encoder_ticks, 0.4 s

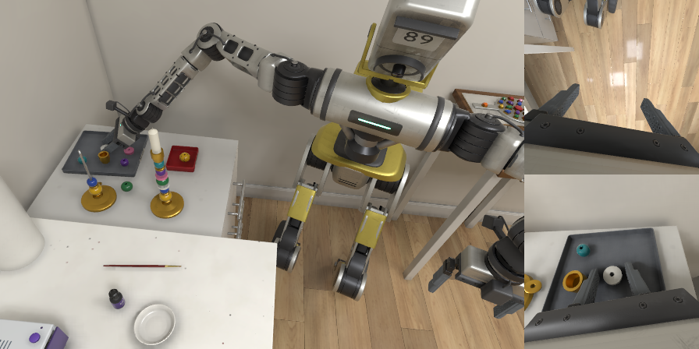R joints 89 115 -131 83 9 -16 -79, 194 -773 21, 42 -64 -64, -83 -56 1, 47. L joints 102 65 -89 119 100 -98 54, 373 265 218, 0 0 -100, 0 100 0, 110. Torso joints 261. Base. Camera 789 -37 819, -65 -21 -73, -38 92 8
3062,3354,558,2988,2153,1863,1154,47,3205,2791,1037,3397,3185,934,2663,110,261,0,0,2048

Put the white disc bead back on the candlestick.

3063,3354,557,2987,2152,1863,1154,20,3205,2790,1037,3397,3185,934,2663,110,261,0,0,2048
